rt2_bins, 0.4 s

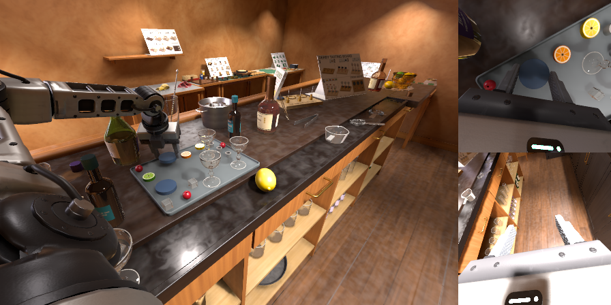R 530 -232 247, 84 12 -53, 14 -99 0, 76. L 336 631 43, 23 26 -94, 76 -65 0, 56. Base. Head 48 30. Camera 101 67 381, 58 64 -50, 74 -67 0

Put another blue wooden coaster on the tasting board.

0 128 128 128 128 128 128 78 119 88 164 128 128 137 130 128 128 128 128 128
